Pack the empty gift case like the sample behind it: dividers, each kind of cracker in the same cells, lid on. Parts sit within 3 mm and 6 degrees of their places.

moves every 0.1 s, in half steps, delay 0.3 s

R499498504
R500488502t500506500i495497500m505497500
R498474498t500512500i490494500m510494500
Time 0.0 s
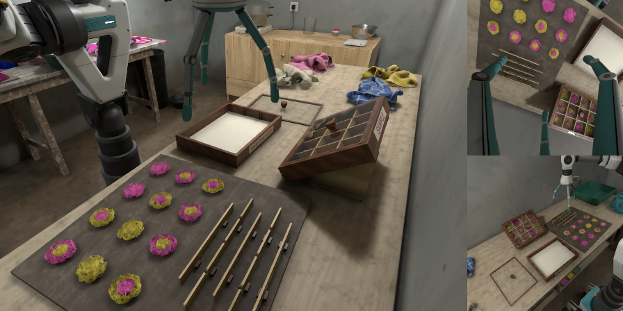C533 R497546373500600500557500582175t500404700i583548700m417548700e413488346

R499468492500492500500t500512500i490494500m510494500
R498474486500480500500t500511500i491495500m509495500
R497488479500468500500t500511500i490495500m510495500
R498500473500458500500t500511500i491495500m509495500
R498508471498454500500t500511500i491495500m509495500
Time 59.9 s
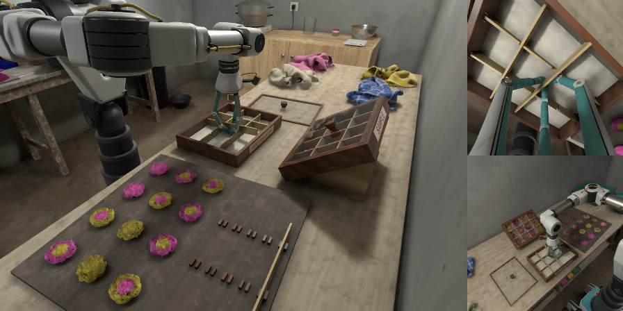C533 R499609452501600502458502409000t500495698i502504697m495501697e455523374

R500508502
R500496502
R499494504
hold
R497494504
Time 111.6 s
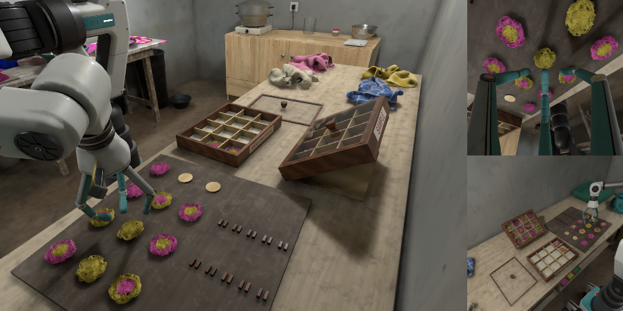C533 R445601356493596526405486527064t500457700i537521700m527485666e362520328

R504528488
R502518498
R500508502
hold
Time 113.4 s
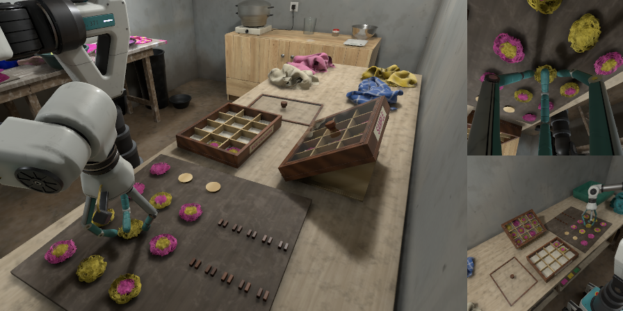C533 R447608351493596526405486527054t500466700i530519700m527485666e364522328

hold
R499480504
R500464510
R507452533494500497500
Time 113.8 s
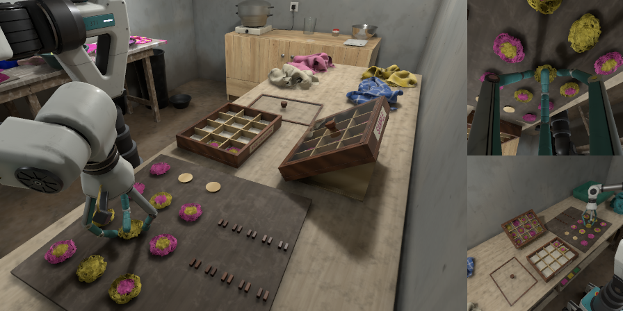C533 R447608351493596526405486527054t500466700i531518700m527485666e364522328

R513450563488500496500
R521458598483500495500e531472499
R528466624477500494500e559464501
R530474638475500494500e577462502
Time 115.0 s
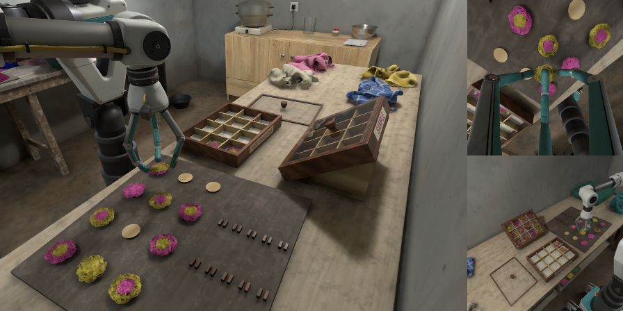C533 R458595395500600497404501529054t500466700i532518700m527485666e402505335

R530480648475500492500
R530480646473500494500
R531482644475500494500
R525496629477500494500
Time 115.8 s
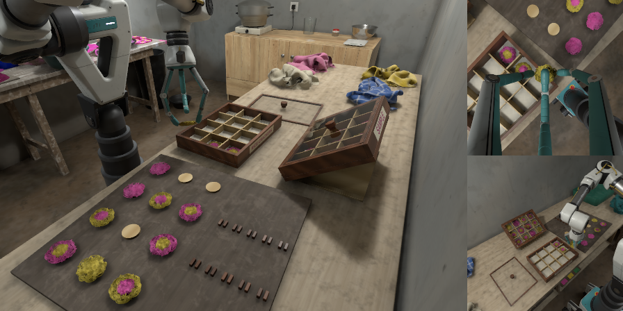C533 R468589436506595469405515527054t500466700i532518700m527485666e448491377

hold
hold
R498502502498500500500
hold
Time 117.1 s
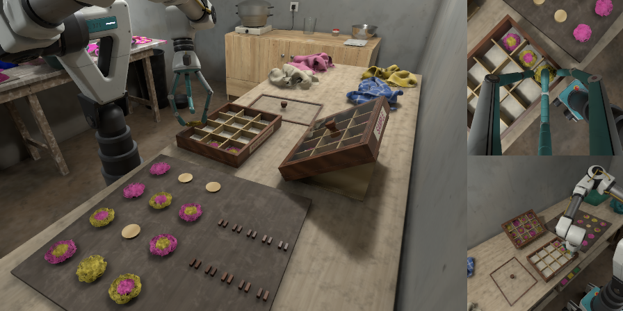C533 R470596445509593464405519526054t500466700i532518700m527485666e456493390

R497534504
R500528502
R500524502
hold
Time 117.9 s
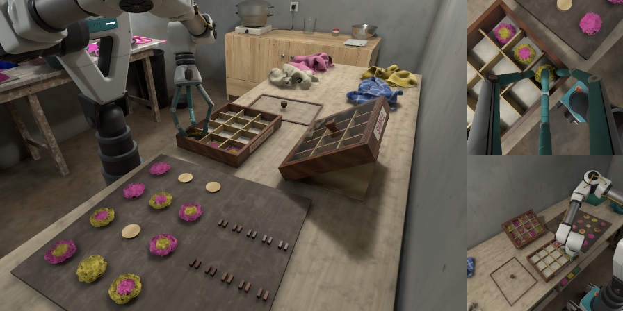C533 R470605445509593464405519525054t500466700i531518700m527485666e458499392

Ri500500501
R500500502498500500500t500493500i500500499
Rt500497500i500500499
Rt500499500i501501499
Rt500501500
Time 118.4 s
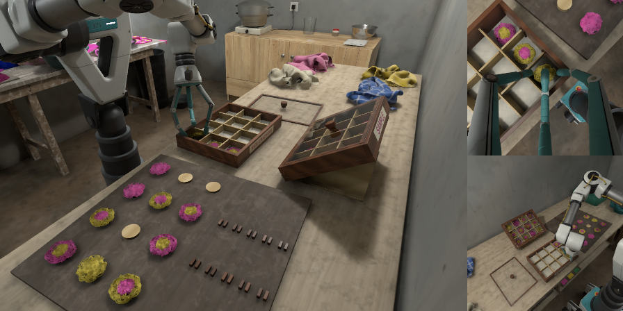C533 R470606445509593464405519525057t500462700i532518701m527485666e459499392

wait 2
Ri502501500
Ri501501500
Ri502501500
Ri502502500
Ri503502500
Ri504503500
R498490502
R498476502
R497456493502500500500i504502500
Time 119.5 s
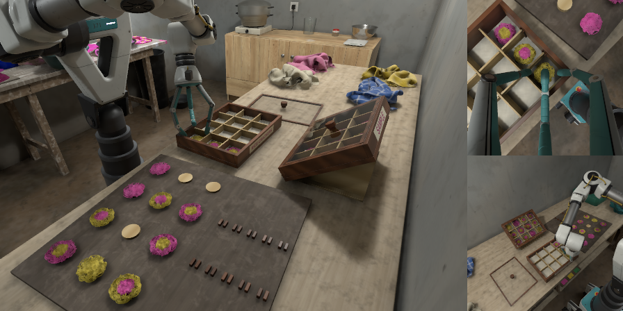C533 R470606445509593463405519525059t500460700i532519700m527485666e459499392

R493440477506500501500i502500500e466464454
R488440448512500504500i498498500
R481456412519500505500
R475476385525500506500
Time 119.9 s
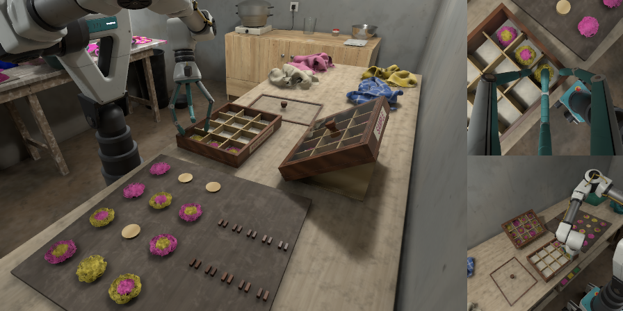C533 R470602444509593464405519525062t500460700i536521700m527485666e458497391

R471488368529500508500
R470492364529500508500i499500500
R470492362529500508500
R470494362529500506500e313546358
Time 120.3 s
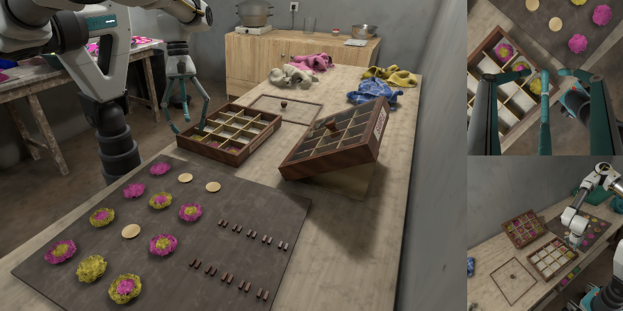C533 R467595431506596474405514526060t500460700i534519700m527485666e446493372

R470494362529500506500
R470494364529500506500
R472494364529500508500
R475502375527500508500
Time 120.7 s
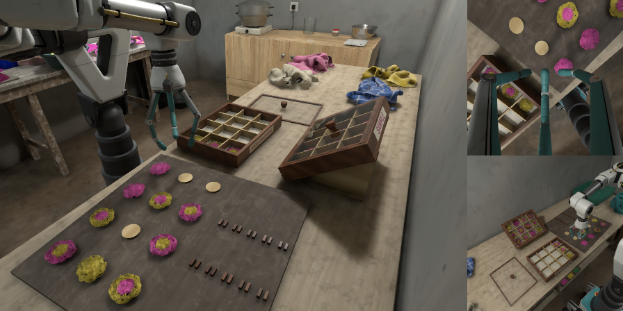C533 R462595406502600493404503528060t500460700i533519700m527485666e412502340

R478514391523500506500
R484526421517500505500
R491536454
R495534481
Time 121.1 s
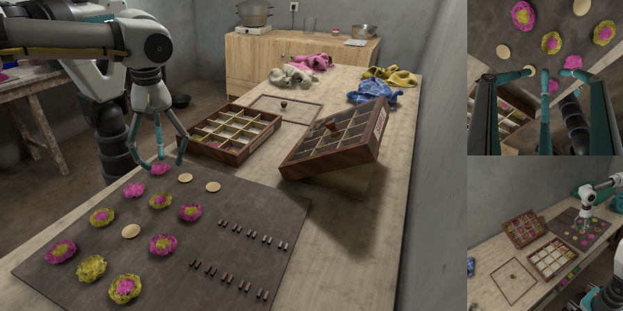C533 R457595386497600510404495528060t500460700i533519700m527485666e386511330

R499522496
hold
hold
hold
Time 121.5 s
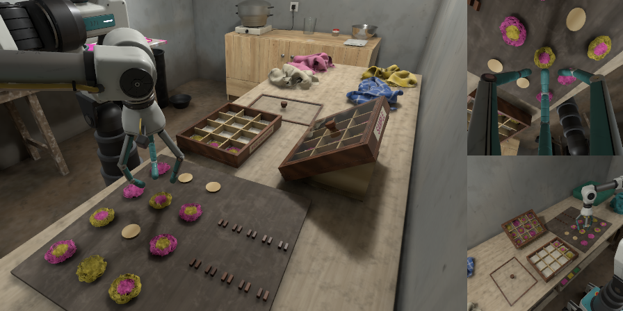C533 R456600380496599514404492528060t500460700i533519700m527485666e381515329

hold
Rt500498500i504502500
hold
hold
hold
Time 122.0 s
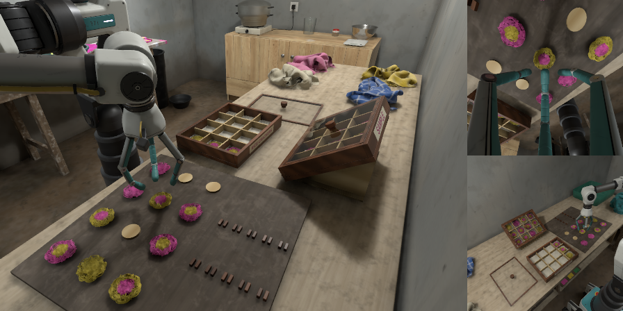C533 R455601380496599514404492528060t500460700i533519700m527485666e381516329

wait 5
R503506494
R506514485
R510524475
R512530472e494508497
R510532477
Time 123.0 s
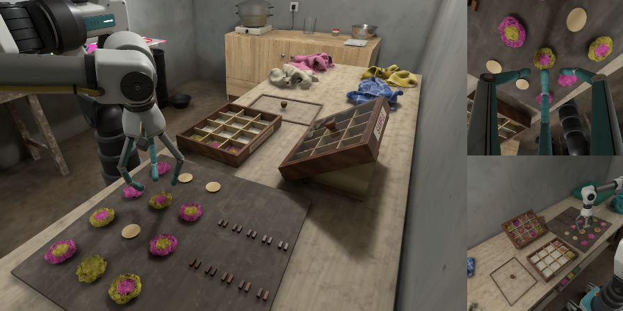C533 R456601380496599514404493528064t500458700i537521700m527485666e381516329

R506528489
R503518496
hold
hold
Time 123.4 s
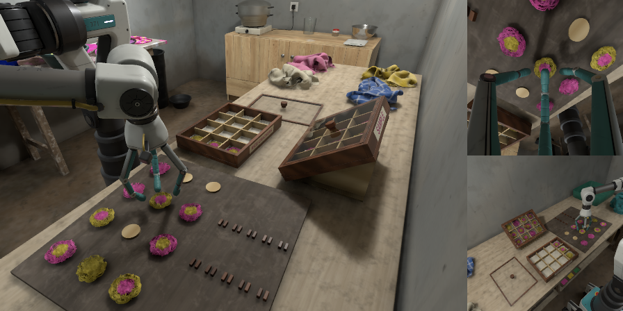C533 R457606376496599514404492528064t500458700i537521700m527485666e381517329

hold
hold
Rt500506500i494497500
hold
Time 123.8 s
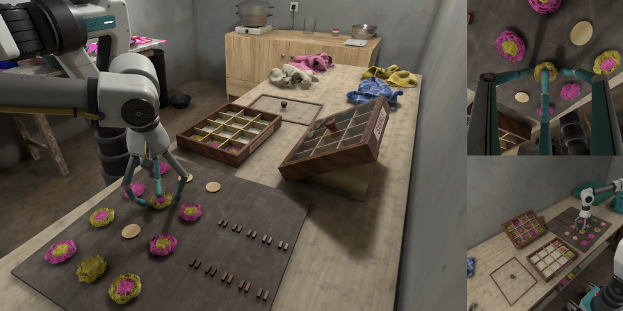C533 R458608375496599514404492528064t500458700i537521700m527485666e381518328

Rt500506500i494497500
Rt500504500i497498500
Rt500505500i496497500
Rt500507500i495495500
Rt500507499i494493499
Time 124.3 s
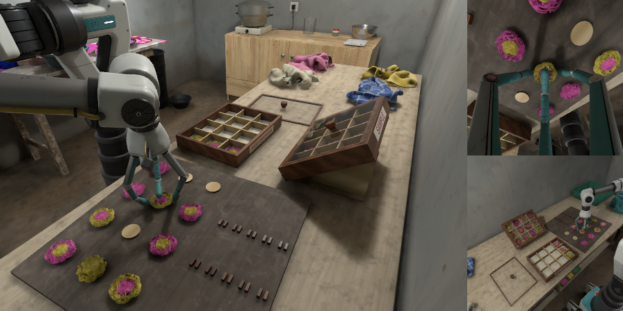C533 R458608375496599514404492528056t500464700i531519700m527485666e381518328

Ri495492499
Rt500505499
Rt500504499i496491499
hold
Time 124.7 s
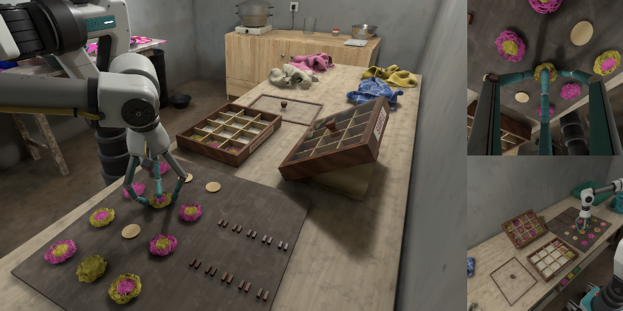C533 R458608375496599514404492528054t500467700i531519700m527485666e381518328

hold
R501482504
R505466509
R518452529494500497500
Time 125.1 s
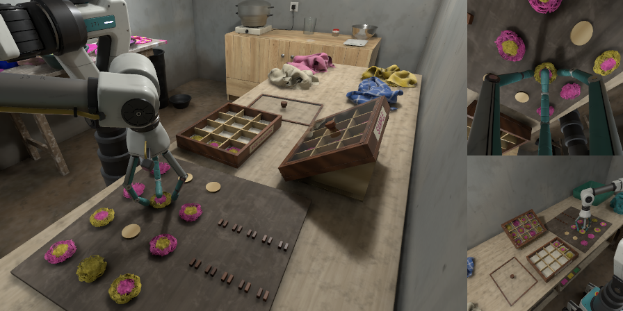C533 R458608375496599514404492528055t500466700i532518700m527485666e381518328

R534450554488500496500
R556456583481500495500
R571466604477500494500e634454539
R580472615475498494500e652452553
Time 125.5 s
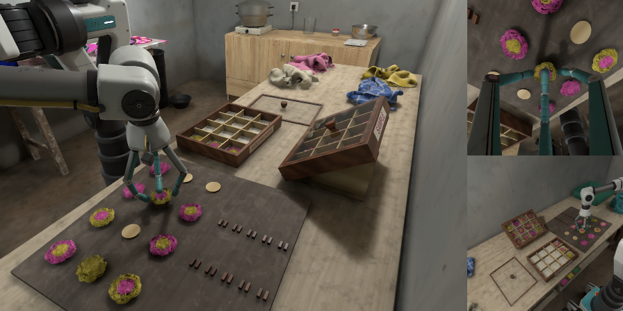C533 R459605376497599513404493528055t500466700i533517701m527485666e382516329

R581476620475498494500e657450570
R583476620475500492500e657454587
R583478622475500492500e651452600
R583478622475500492500e645458613
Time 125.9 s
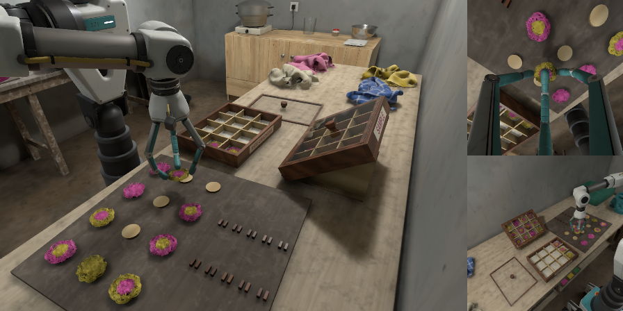C533 R471598392500600500404500528055t500466700i533517701m527485666e409507337

R583478622475500492500
R581480621473500492500
R581480620473500492500
R581480621473498492500
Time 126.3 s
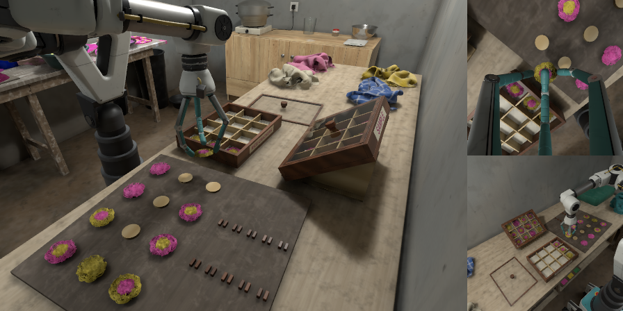C533 R483595408503599487404506527055t500466700i533517701m527485666e428501350

R581482620475498492500
R573494608477498492500
R561510592481500493500
R539526561
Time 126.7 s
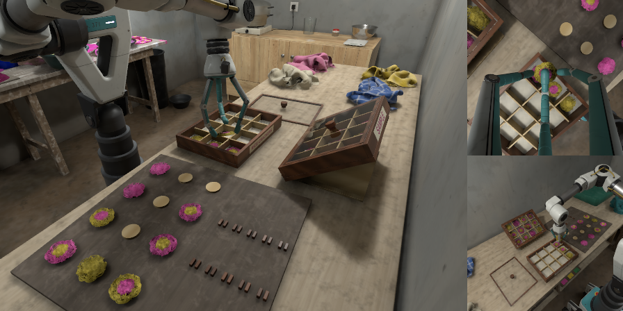C533 R497592426506596472404514526055t500466700i533517701m527485666e448496373

R521536534
R508528511
hold
R498506502
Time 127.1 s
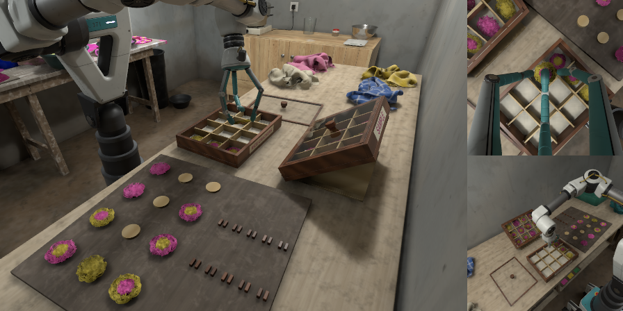C533 R508592441509592462405519524055t500466700i533517701m527485666e459497395

hold
R498500502
R498498502498500500500
hold
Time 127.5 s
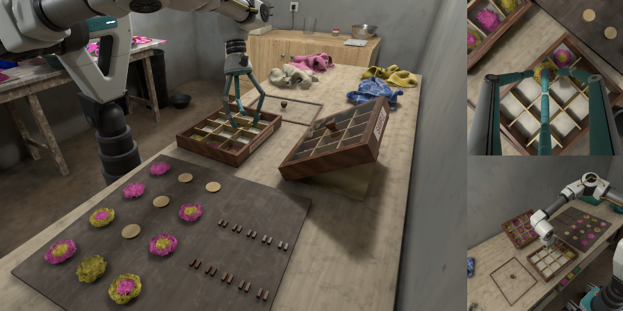C533 R509596442510592461405520523055t500466700i533517701m527485666e461500397

hold
hold
R498508500
R498518498
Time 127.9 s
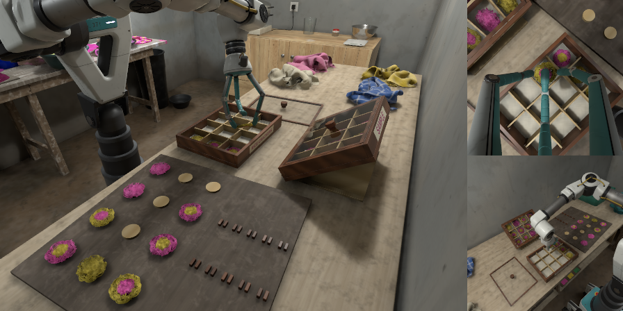C533 R509596442510591461405520523055t500466700i533517701m527485666e461500397

R498532498
R498538498
R498538498
R498534500500498500500
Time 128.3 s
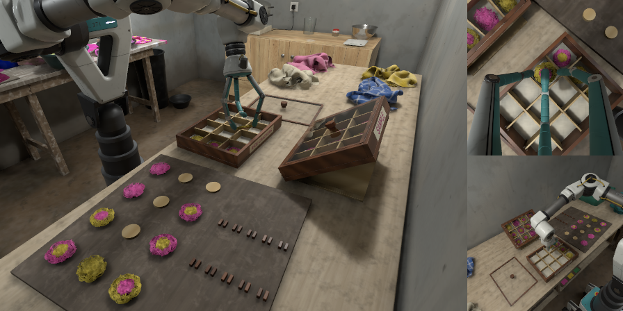C533 R509598441510591460405520523055t500466700i533517701m527485666e461500397

R498528502
R498522502
R498514502
hold
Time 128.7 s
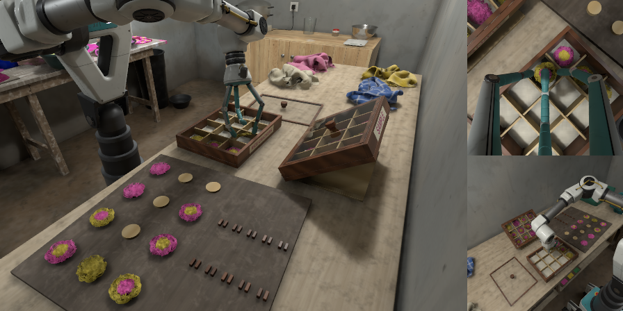C533 R509604441510591460405520523055t500466700i533517701m527485666e462504397

hold
R500500502
hold
hold
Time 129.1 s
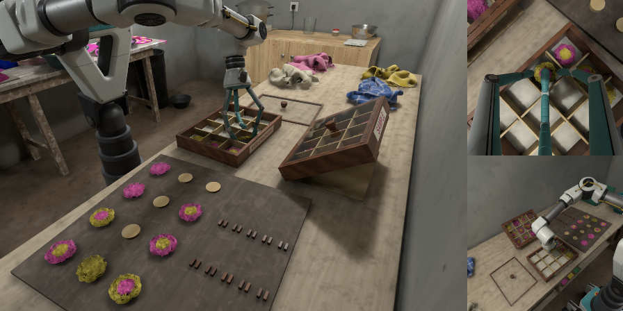C533 R509607441510591460405520522055t500466700i533517701m527485666e462505397

Rt500494500i504502500
Ri505503500
Rt500493500i506503500
Rt500498500i502501500
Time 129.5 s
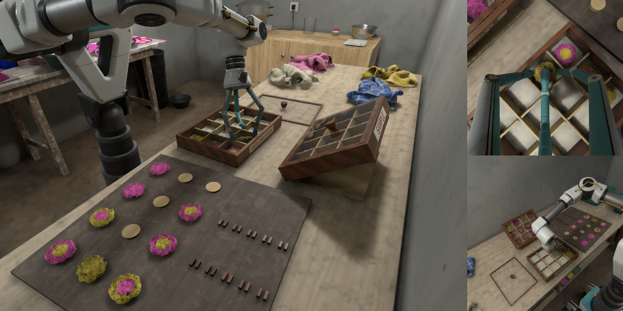C533 R509607441510591461405520522055t500466700i533517701m527485666e462505397

Rt500501500i500501500
Rt500503500i499501500
Rt500502500i498500501
Ri497500501
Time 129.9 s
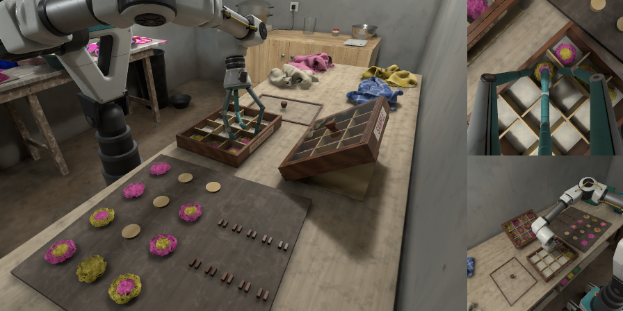C533 R509607441510591461405520522061t500460700i536519700m527485666e462505398

Ri498499500
Ri500500499
Rt500499500
Ri502501499
Rt500499500
Rt500499500
R498490502
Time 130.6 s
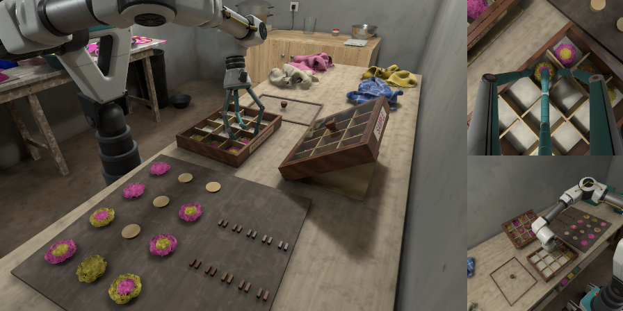C533 R509607441510591461405520522060t500461700i534519700m527485666e462505397

R498476502
R495458493
R489440478504500503500
R475440452510502503500e464462430
R462454419517502505500
R449474393521502505500
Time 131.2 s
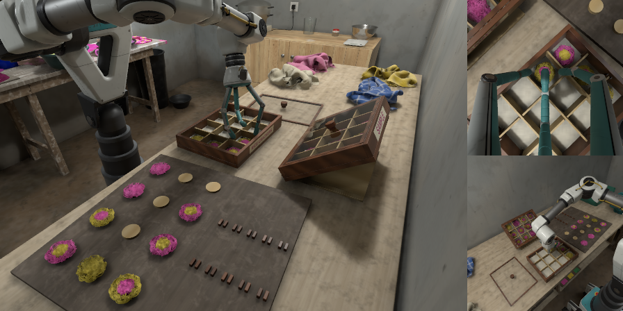C533 R508603440510591461405520522061t500460700i535520700m527485666e461502395

R444484378525502506500
R440490374525502506500
R440490374527502508500
R440492374525500508500
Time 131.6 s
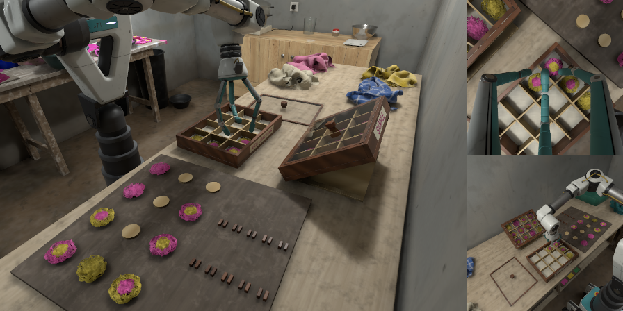C533 R504597430508594467404517524061t500460700i535520700m527485666e454498382

R440492376525500508500e369526375
R440492376525502506500e363528388
R440492376525502506500e361532402
R442494376527502508500e361538414
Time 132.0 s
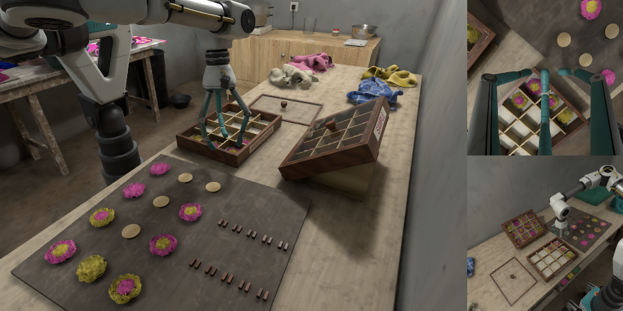C533 R493596408504599484404508527061t500460700i535520700m527485666e431502352

R442492374527502508500
R447498383525502508500
R451512397521500505500
R465526426516500504500
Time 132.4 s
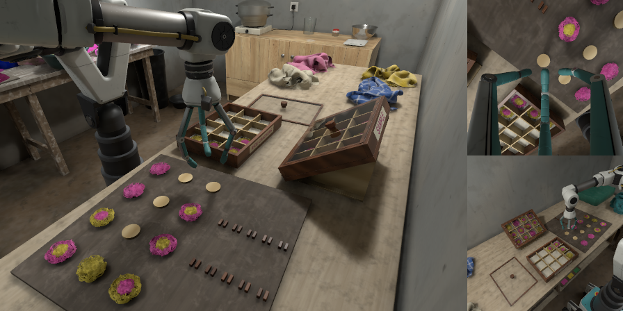C533 R484595390501600497404502529061t500460700i535520700m527485666e414505340

R478536456
R491534482
hold
hold
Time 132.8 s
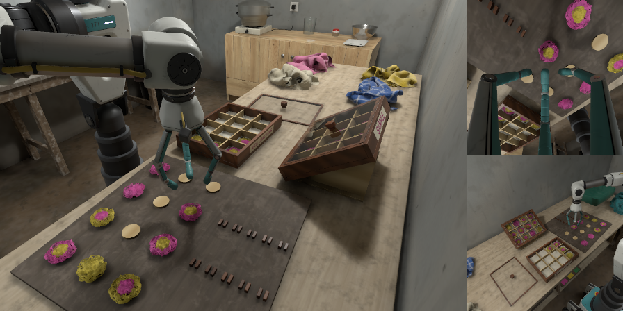C533 R475597372497599511404494529061t500460700i535520700m527485666e395513331

hold
hold
Rt500498500i502502500
hold
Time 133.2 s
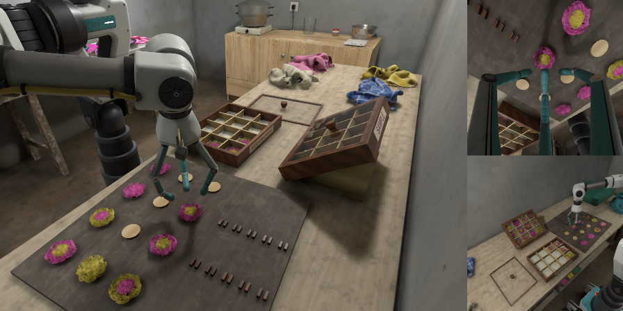C533 R474601371497599512404494529061t500460700i535520700m527485666e395515331

Rt500498500
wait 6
R503506492
R507514483
R510524473
R510530471
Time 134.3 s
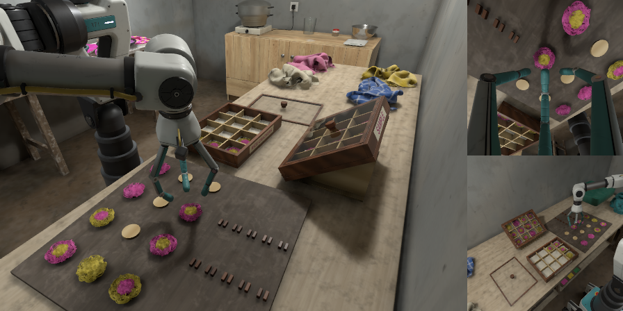C533 R475601371497599511404494529064t500458700i537521700m527485666e395515331

R507532479
R504528488
R503518496
hold
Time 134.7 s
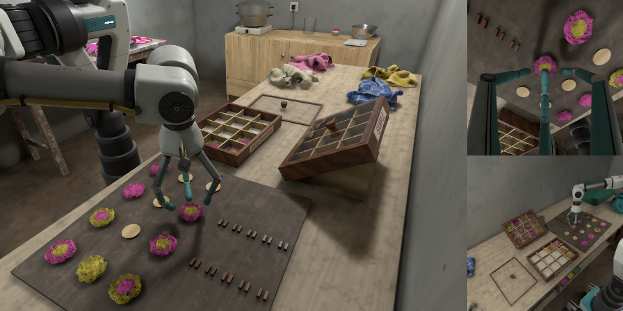C533 R476605367497599512404494529064t500458700i537521700m527485666e395517331

R500502502
hold
hold
hold
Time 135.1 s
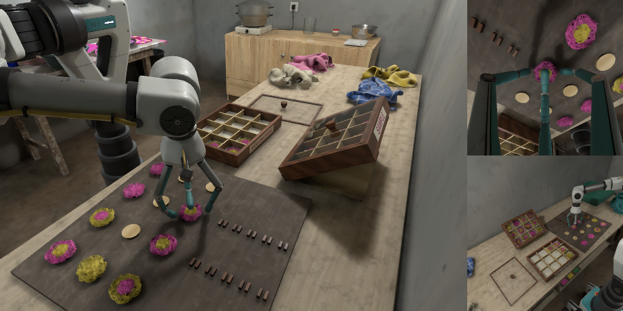C533 R477608365497599512404494529064t500458700i537521700m527485666e395519331

Rt500507500i494496500
hold
Rt500507500i494497500
Rt500504500i496498500
Rt500506500i494496500
Rt500507499i494494499
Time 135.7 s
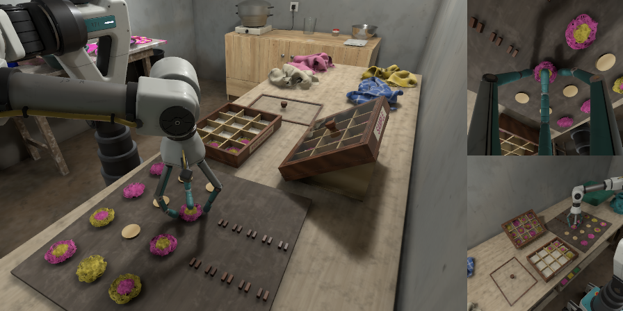C533 R477608365497599512404494529057t500463700i532519700m527485666e395519331

Ri494493499
Ri496491499
hold
Rt500504499
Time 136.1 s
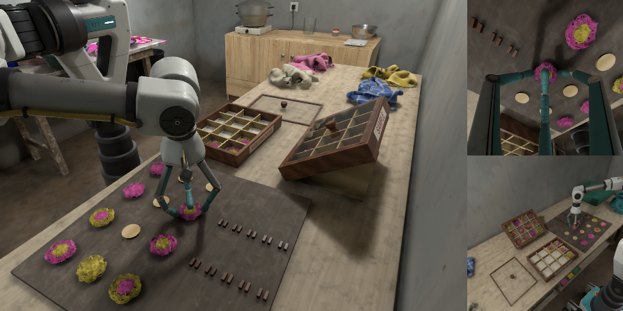C533 R477608365497599512404494529054t500466700i530519700m527485666e395519331

hold
hold
R499482504e494490499
R500466510498500500500e498480502
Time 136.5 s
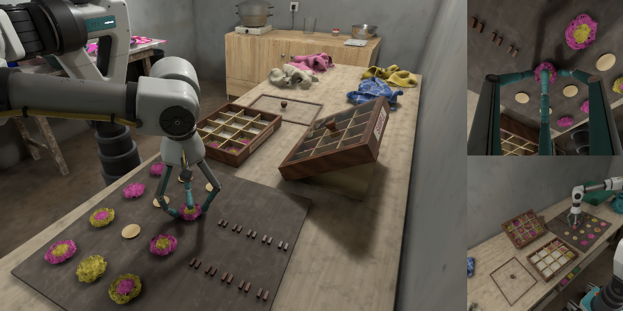C533 R476608365497599511404494529055t500466700i532518700m527485666e395519331

R506452537494500497500
R513448573488500496500
R520456608483500495500
R525466629478500497500
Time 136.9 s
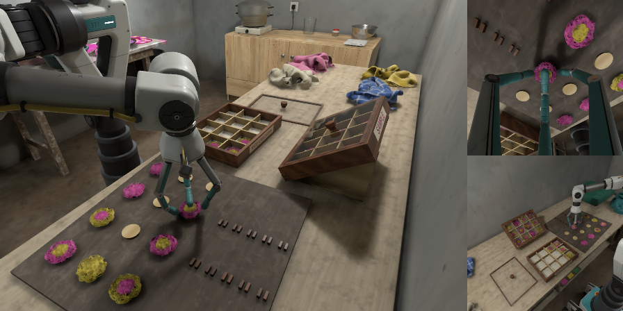C533 R477606366497599511404494529055t500466700i532518700m527485666e395517331

R525474641478500497500e606454550
R524476645477500494500
R524478647477500494500
R524478647477500494500
